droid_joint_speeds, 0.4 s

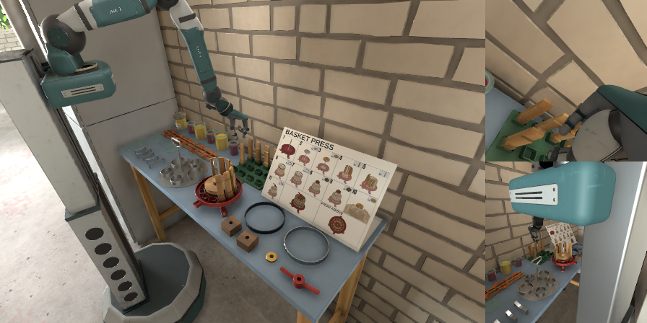R joints 12 69 101 -25 -15, 580 -107 1004, -6 -15 -99, 100 -1 -6, 10, tips 15 29 124, 16 65 125, 7 43 74. Torso joints 988. Base. Camera 125 -1022 1535, 37 75 -55, 87 -49 -7

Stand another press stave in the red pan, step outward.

[-0.11, 0.34, -0.19, -0.38, -0.56, 0.99, 0.000, 0.015, 0.000, 0.001, -0.019, 0.000, 0.000, 0.000, 0.000, 0.000, 0.000, 0.000, 0.000]
